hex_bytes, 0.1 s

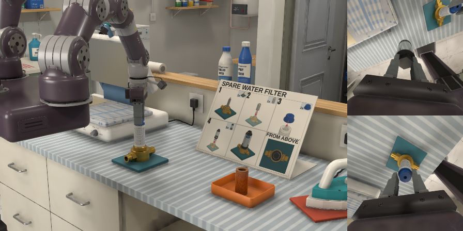R -122 474 1622, 0 100 1, -10 1 -100, 37. L -338 307 1747, 1 100 0, 23 0 -97, 32. Base. Camera 641, 0 27 96, 100 0 0

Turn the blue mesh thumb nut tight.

800800800800800800FFF800800800800800800FFF800800800
